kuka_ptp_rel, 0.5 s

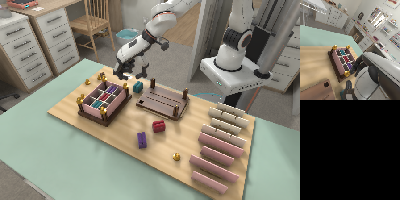R joints -12 14 99 -37 40 31, 701 103 124, 0 -1 -100, 98 -20 0, 15, tips 24 41 154, 24 93 157, 9 62 105, -14 57 94, -30 55 85. Torso joints 393. Camera 853 740 632, -25 -67 -70, -94 35 1

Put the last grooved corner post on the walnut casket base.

PTP_REL {A1 13.46, A2 9.12, A3 -11.84, A4 34.72, A5 -1.71, A6 -52.35}
GRIP(15.0)
